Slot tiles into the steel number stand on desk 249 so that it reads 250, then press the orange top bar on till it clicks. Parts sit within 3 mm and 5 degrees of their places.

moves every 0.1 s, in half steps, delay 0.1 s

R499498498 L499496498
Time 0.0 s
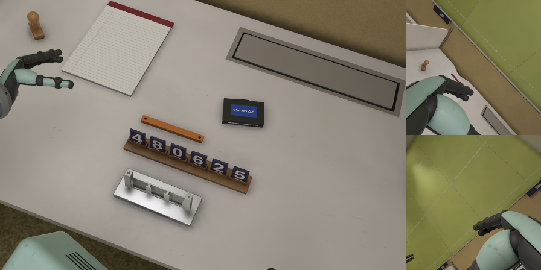C557 R543718310418484555557472577080t513490603i518589604m503590605e555784217 L457680395593517532536468412080t513510603i518411604m503411605e370711374

L500498497
L505502496496502498500
L509506495491506495500
L518512493484512493500
L525518490476516489500
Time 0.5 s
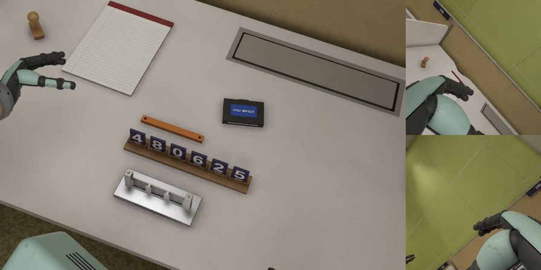C557 R543718310418484555557472577080t513490603i518589604m503590605e555784217 L459681394595516528532463413080t513510603i518411604m503411605e370711374

L533520487466520483500
L541522480458524480500
L544522472449526474500
L546520468438526470500e510522515
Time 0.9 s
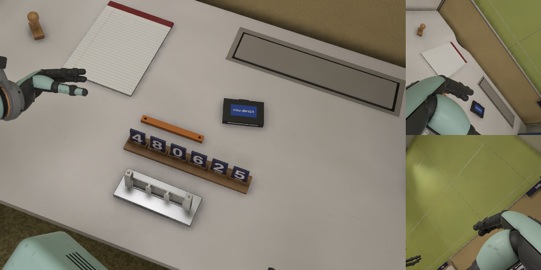C557 R543718310418484555557472577080t513490603i518589604m503590605e555784217 L467686390599508509512436424080t513510603i518411604m503410605e370713376

L548514464425528468500
L549504458413528465500
L546492458400526462500
L542478466389524461500
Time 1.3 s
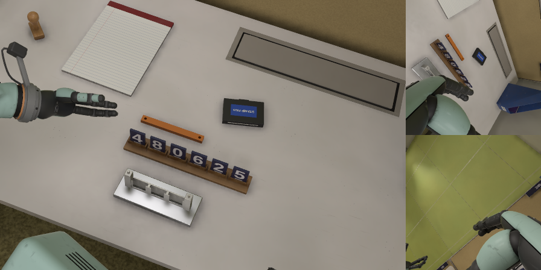C557 R543718310418484555557472577080t513490603i518589604m503590605e555784217 L479688382598482492481405475080t513510603i518411604m503410605e374717379

L538466477379520464500e521524519
L535458495367518466500e520518515
L533456519358514470500e523520520
L532460543352512475500e530520522
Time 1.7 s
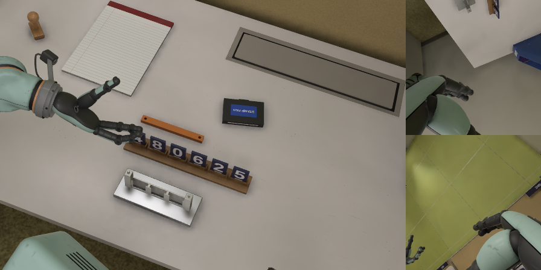C557 R543718310418484555557472577080t513490603i518589604m503590605e555784217 L487680380589456512459434563080t513510603i518411604m503410605e378721383

L534472565346510480500e533520522
L539492584343506487500e532516521
L544518596344504491500e535518521
L546544599347498495500
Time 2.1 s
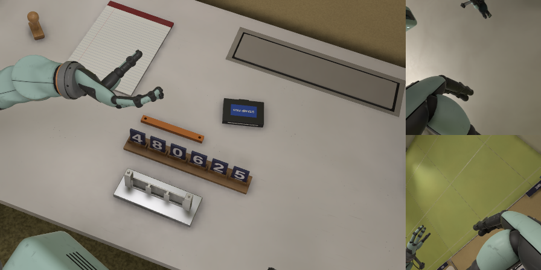C557 R543718310418484555557472577080t513490603i518589604m503590605e555784216 L496677397587483547461537584080t513510603i518411604m503410605e385724387

L549572596352494501500
L546594586359490506500
L541610570365486508500e535508515
L534622549375482513500
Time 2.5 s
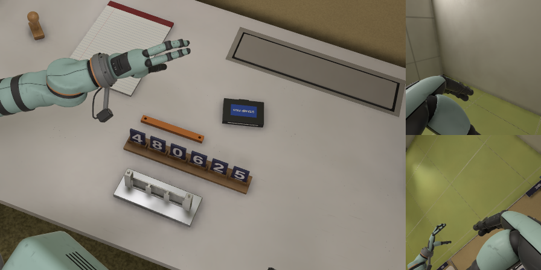C557 R543718310418484555557472577080t513490603i518589604m503590605e555784216 L506697417584537539458591503080t513510603i518411604m503410605e392725390

L526626533387480519500
L518622516398478520500e529496510
L511612504412476522500e529494510
L503598495426476523500e527496509
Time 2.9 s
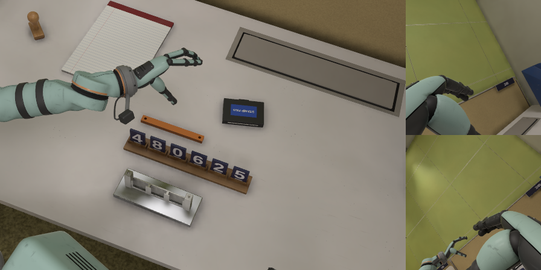C557 R543718310418484555557472577080t513490603i518589604m503590605e555784216 L512725423574567506455555430080t513510603i518411604m503410605e398725393

L497582487438480522500e523496507
L493564485449482520500e519494505
L493552485463486517500e519498505
L494536487474490513500e517502505
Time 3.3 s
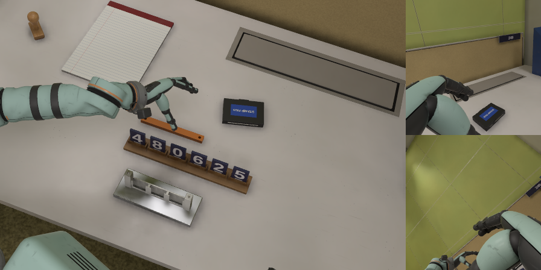C557 R543718310418484555557472577080t513490603i518589604m503590605e555784216 L511744420563576483462512408080t513510603i518411604m503410605e401723394

L495522491483494508500e510498502
R499496498 L496506495493496503500e507500502
hold
L499498498
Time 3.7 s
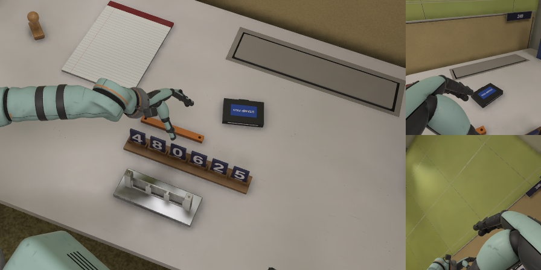C557 R543718310418484555557472577080t513490603i518589604m503590605e555784217 L510748418561576478466500406080t513510603i518411604m503410605e402723394

hold
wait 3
L497494497
hold
L497494497
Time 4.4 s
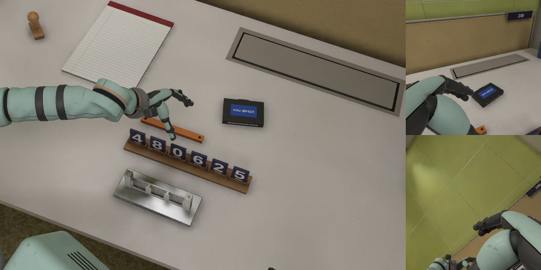C557 R543718310418484555557472577080t513490603i518589604m503590605e555784217 L510748418561577478466500406080t513510603i518411604m503410605e402723394

hold
hold
R497494497 L499494498
R496480495502500499500e499482498 L497478497e506498498
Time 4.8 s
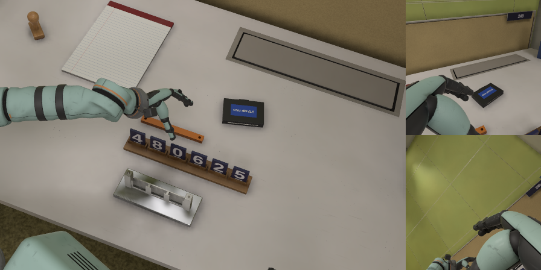C557 R543718310418484555557472577080t513490603i518589604m503590605e555784216 L510748418561577478466500406080t513510603i518411604m503410605e402723394

R496462495e495460494 L496458495e505488493
R495450494e494444492 L495446494502500499500e507476489
R496448495e495442494 L496446495e510476490
R499454498e495446497 L500454500e512478490
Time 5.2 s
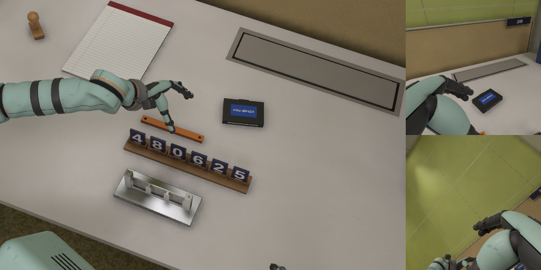C557 R542708309418484555557471577080t513490603i518589604m503590605e555773215 L509737417561576479466501406080t513510603i518411604m503410605e402718392

R503464503e490454498 L503468503498500501500e512482490
R504480505e485466497 Le512490490
R503496503498500501500 L501500502
L500502500500500500500
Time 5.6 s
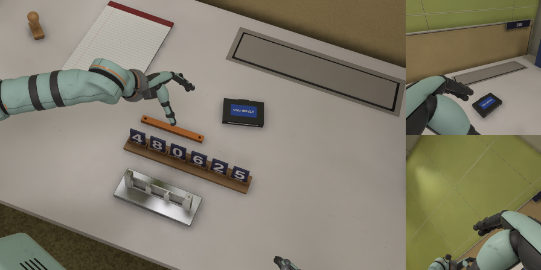C557 R543703310418484555557471577080t513490603i518589604m503590605e552765214 L510733418561576478465500406080t513510603i518411604m503410605e403715390

hold
hold
hold
L496500495t500496501i500504501m500505500
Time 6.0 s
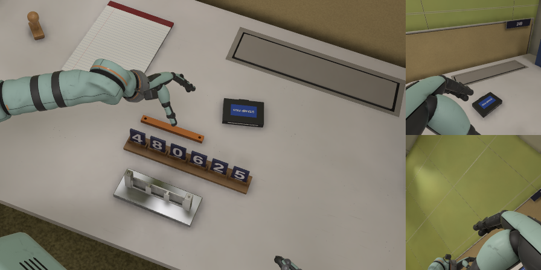C557 R543704310418484555557472577080t513490603i518589604m503590605e552766214 L510734418560577478465500406080t513510603i518411604m503410605e404715390

L496512495t500490501i500510501m500510500
L499528496t500489501i500513501m500512500
L499542496501500502500t500488500i500512500m500512500
L497558493t500489500i500511500m500512500
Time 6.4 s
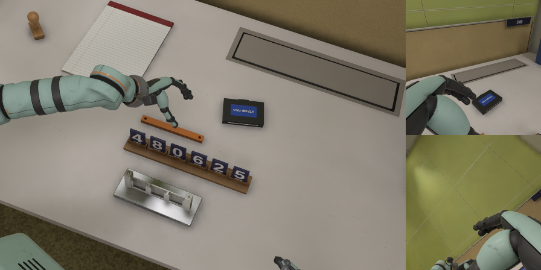C557 R543704310418484555557472577080t513490603i518589604m503590605e552765214 L510740417560577478465500406062t513498605i518425606m504423605e403718389

L495568491501500502500t500489500i500511500m500512500
L497562493t500488500i500511500m500512500
L498550494t500489500i500512500m500512500
L498534494t500490500i500506500m500505500
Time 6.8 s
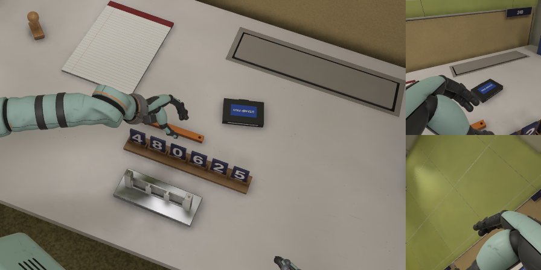C557 R543704310418484555557472577080t513490603i518589604m503590605e552765214 L510754416559577478465500406033t513485605i518439606m504438605e402725388

L497518497501500502500t500497500i500506500m500505500
L499506498t500496500m500504500
Lt500497499i500504499m500502499
Lt501486496i500509497m500505498
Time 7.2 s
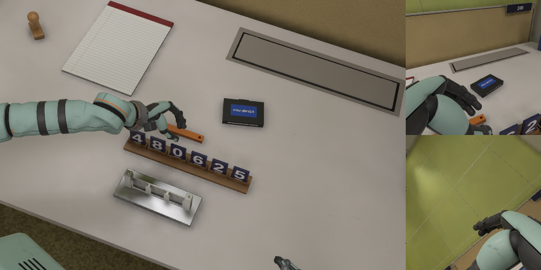C557 R543704310418484555557472577080t513490603i518589604m503590605e552765214 L509758416559578479465500406022t513479605i518445605m504444605e402727388

Lt500498500i500501500m500501500
Lt500493498i500504499m500503500
L499506498t499505501i500495501m500499501
L500520497t500504501
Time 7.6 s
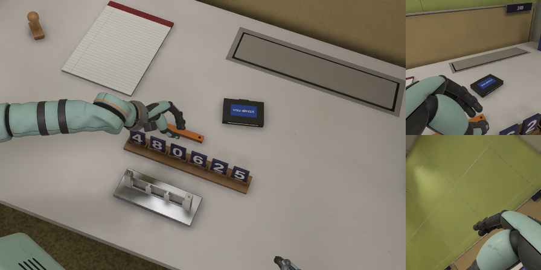C557 R543704310418484555557472577080t513490603i518589604m503590605e552765214 L509758416559578479465500406012t513472603i518449604m504446605e402727388

L500538497499500498500
L500554500t500502501
L500556500
L500550497
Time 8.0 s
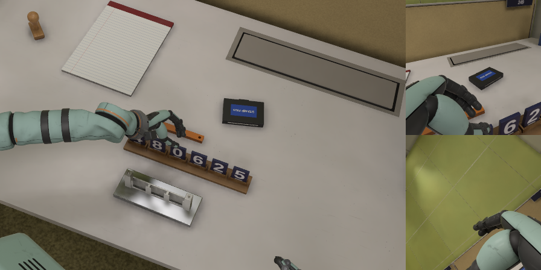C557 R543704310418484555557472577080t513490603i518589604m503590605e552765214 L510769416559577478465500406019t513477604i518444605m504445605e403734386

L500538497
L499524498
L497510497
hold
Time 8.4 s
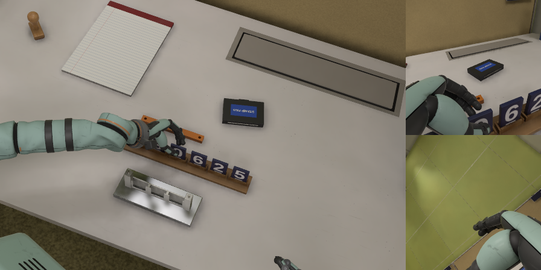C557 R543704310418484555557472577080t513490603i518589604m503590605e552765214 L510776416559577478465500406020t513477605i518444605m504445605e403737385

L499496498
hold
Lt500497500i500502500m500503500
Lt500494500i500504500m500505500
Li500504500m500505500
Lt500495500i500504500m500505500
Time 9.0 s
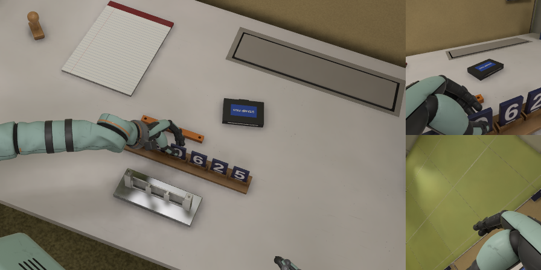C557 R543704310418484555557472577080t513490603i518589604m503590605e552765214 L510776416559577478465500406011t513472605i518448605m504449605e403737385

Lt500495500i500504500m500505500
Lt500495500i500504500m500505500
Lt500495500i500505500m500505500
Lt500500499i500505500m500500499
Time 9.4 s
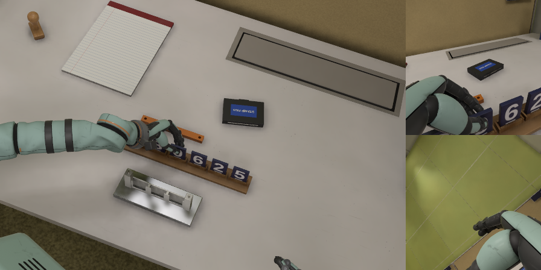C557 R543704310418484555557472577080t513490603i518589604m503590605e552765214 L510776416559577478465500406003t513469605i518452605m504453606e403737385

Lt500500499
Lt500493498i500502499m500503499
Lt501487497i500503498m500505499
Lt501486496i499504498
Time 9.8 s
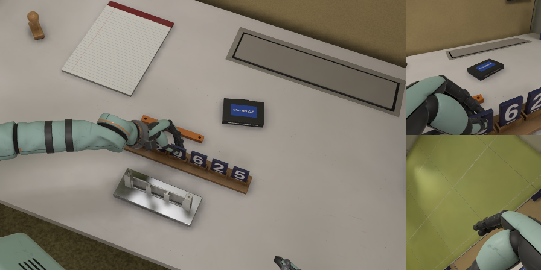C557 R543704310418484555557472577080t513490603i518589604m503590605e552765214 L510776416559577478465500406002t513468605i518453605m503453606e403737385

Lt501488496i499505498m500505498
hold
Lt501490496
Lm501506497
hold
L499496498
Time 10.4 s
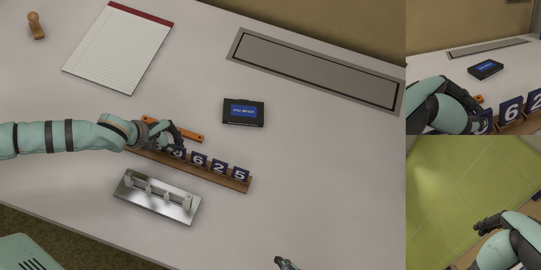C557 R543704310418484555557472577080t513490603i518589604m503590605e552765214 L510776416559577478465500406001t513467605i517453605m504453606e403737385

L499488498
L499476498
L499458498
L499442498
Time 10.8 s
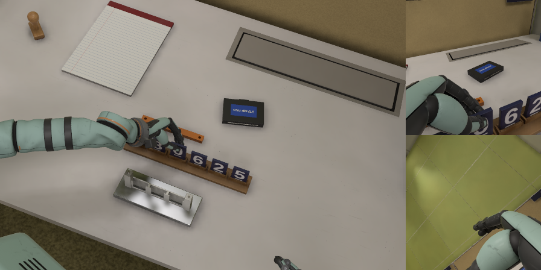C557 R543704310418484555557472577080t513490603i518589604m503590605e552765214 L510771416559577478465500406001t513467604i517453605m504454606e403735386

L497424497
L499412493
L498422478
L499438460
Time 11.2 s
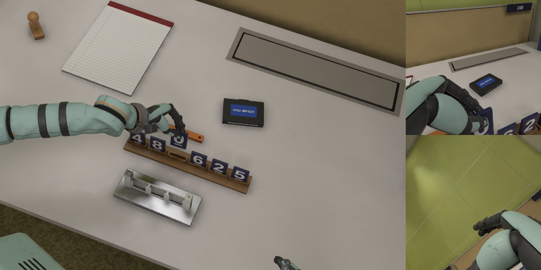C557 R543704310418484555557472577080t513490603i518589604m503590605e552765214 L510755414559577478465500406001t513467604i517453605m504454605e402727388

L500462436
L499482416500502500500
L497494407
L497498407
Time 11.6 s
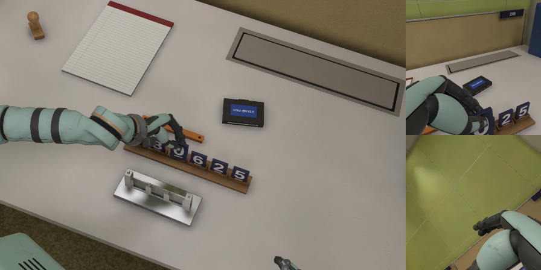C557 R543704310418484555557472577080t513490603i518589604m503590605e552765214 L510750397559577478465501406001t513467604i517453605m504454605e401726388

L498504424497504500500
L497510446t499490497i500506498
L499514470500502500500e506508498
L500514487
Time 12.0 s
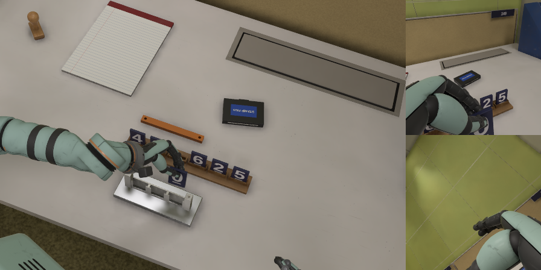C557 R543704310418484555557472577080t513490603i518589604m503590605e552765214 L510752385559577477464500407001t513468605i518453605m504454605e402728388

L499508496
hold
hold
hold
L499498498
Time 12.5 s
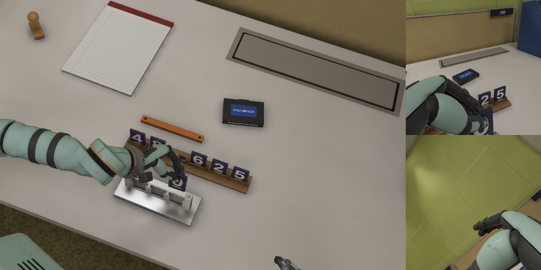C557 R543704310418484555557472577080t513490603i518589604m503590605e552765214 L510754385559577477463500407001t513468605i518453605m504454605e402729387

L497502497503502497500
L496508498506504498500
L496512498509506498500
L497520497509506495500
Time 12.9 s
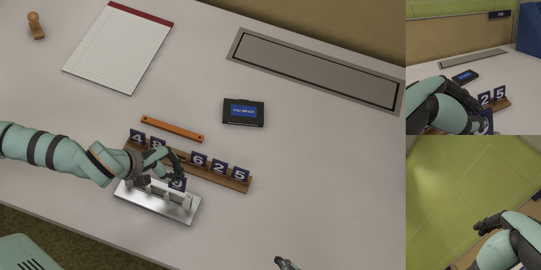C557 R543704310418484555557472577080t513490603i518589604m503590605e552765214 L510756385559577478461504408001t513468605i518453605m504454605e401730387

L497528497509506495500
L499530498
L500528497503500497500
L500520497
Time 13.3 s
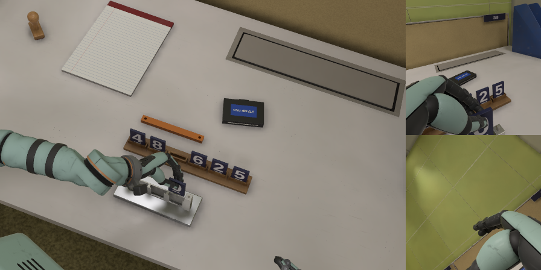C557 R543704310418484555557472577080t513490603i518589604m503590605e552765214 L510763384561577480459509409001t513468605i518453605m504454605e400736385

L499512498500500500500
hold
hold
hold
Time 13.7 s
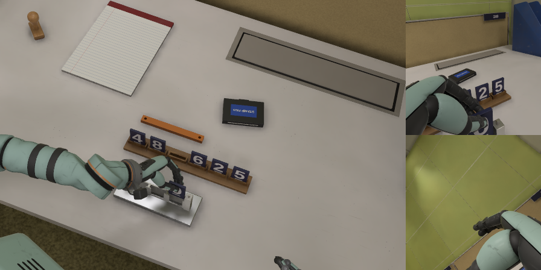C557 R543704310418484555557472577080t513490603i518589604m503590605e552765214 L510765384561577480459509409001t513468605i518453605m504454605e400737384

L500502497
L500506497
L499508498
L499506498t500490497m500506497
L499502498
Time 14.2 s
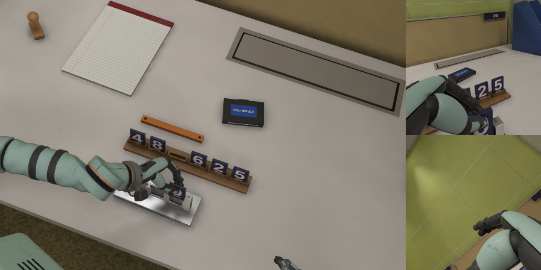C557 R543704310418484555557472577080t513490603i518589604m503590605e552765214 L510767384561577480459509409001t513468605i518453605m504454605e400739384

hold
hold
L499504498
L499512498
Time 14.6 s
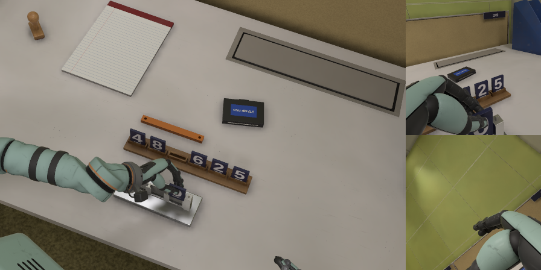C557 R543704310418484555557472577080t513490603i518589604m503590605e552765214 L510767384561577480459509409001t513468605i518453605m504454605e400739384

L497522500499500498500
L497530500
L499524498
L499514498t500493498i500504499m500504498
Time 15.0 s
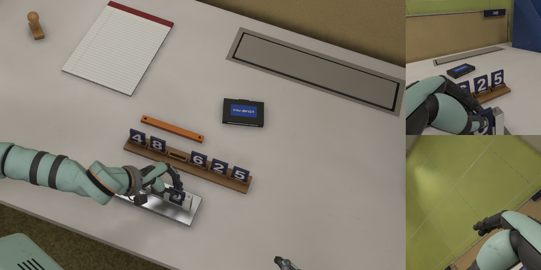C557 R543704310418484555557472577080t513490603i518589604m503590605e552765214 L510773384561576480459509409001t513468605i518453605m504454605e399743382

L499504498t500497499i500501499m500502499
Lt500501500i500499500m500499500
Lt500501500i500499500m500499500
Lt500502500i500498500m500498500
Lt500502500i500497500m500497500
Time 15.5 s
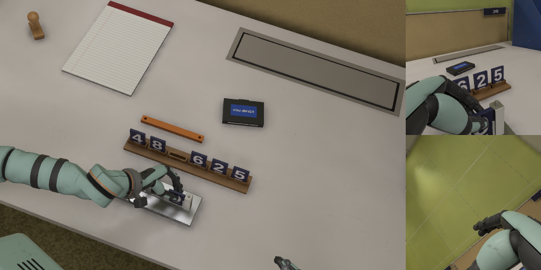C557 R543704310418484555557472577080t513490603i518589604m503590605e552765214 L510774384561576480459509409005t513469605i518452606m503453606e399743382

Lt500506500i500495500m500495500
Lt500507500i500493500m500493500
Lt500506499i500496500
Li500498500
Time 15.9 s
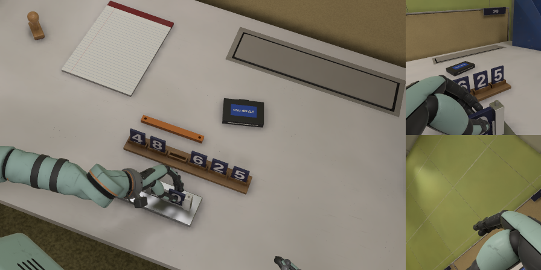C557 R543704310418484555557472577080t513490603i518589604m503590605e552765214 L510774384561576480459509409016t513475605i518445605m503447605e399743382

hold
hold
hold
hold
L499490498e503488507
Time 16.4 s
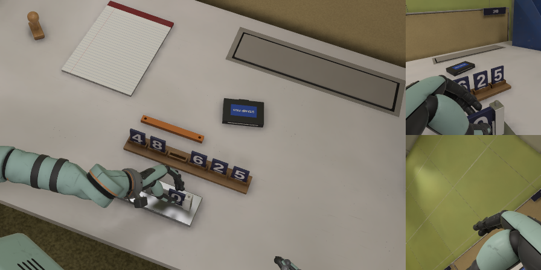C557 R543704310418484555557472577080t513490603i518589604m503590605e552765214 L510774384561576480459509409020t513477604i518445605m503445606e399743382

L499478498e503482510
L499462498
L500446500
L512442506t500499500
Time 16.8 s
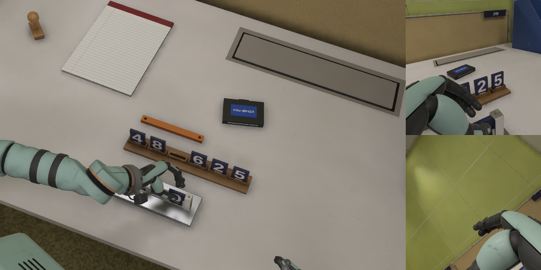C557 R543704310418484555557472577080t513490603i518589604m503590605e552765214 L510767384561576480459509409020t513478604i518445605m503445606e400738384

L528446513497500500500
L550468524496498501500
L569490532496496501500
L580502536496496501500
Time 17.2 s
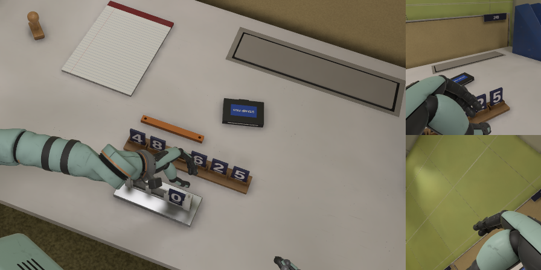C557 R543704310418484555557472577080t513490603i518589604m503590605e552765214 L521760389561576478460506409019t513477604i518445605m503445606e411736386

L583506539496494501500e586502498
L581506540494494499500
L578506537494494499500
L566506531
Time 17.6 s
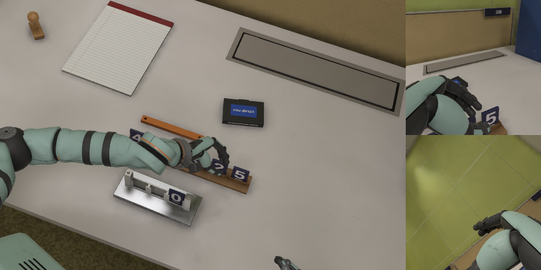C557 R543704310418484555557472577080t513490603i518589604m503590605e552765214 L539762398561576477463501407019t513477604i518445605m503445606e429736385

L553502524497496500500
L535500518
L519500511
L508500504
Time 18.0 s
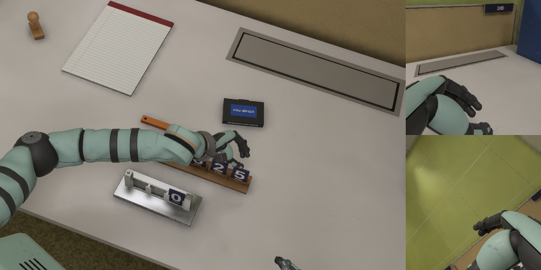C557 R543704310418484555557472577080t513490603i518589604m503590605e552765213 L548763403561575476464500407019t513477604i518445605m503445606e438735383

hold
hold
hold
hold
L496504498
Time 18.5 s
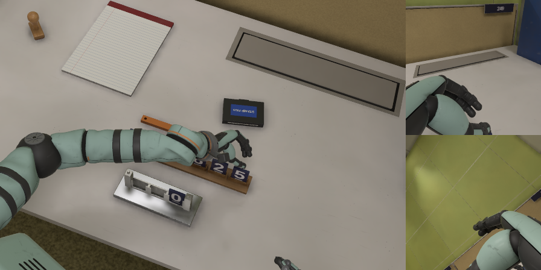C557 R543704310418484555557472577080t513490603i518589604m503590605e552765213 L549763403562575477465500406019t513477604i518445605m503445606e439735383

L496512498500498500500
L497524497
L496534495
L496538495
